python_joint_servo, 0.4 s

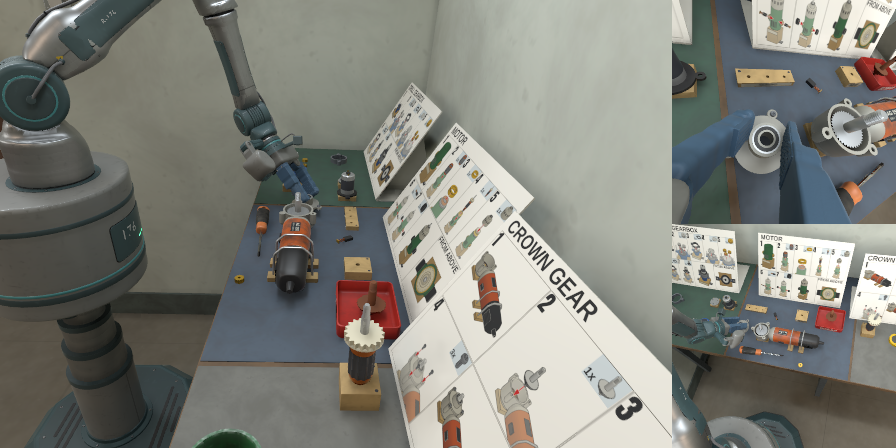R joints -31 46 119 -95 42 -32, 562 131 53, 56 -43 -71, -50 -86 13, 37. Torso joints 250. Base. Camera 586 -845 513, 6 87 -48, 100 -4 4
arm.servo_j([-0.545, 0.799, 2.075, -1.665, 0.725, -0.555])
arm.gripper.move(0.037)
torso.move(0.250)
base.move(0.000, 0.000, 0.000)

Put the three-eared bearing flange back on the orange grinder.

arm.servo_j([-0.545, 0.663, 2.101, -1.538, 0.722, -0.722])
arm.gripper.move(0.028)
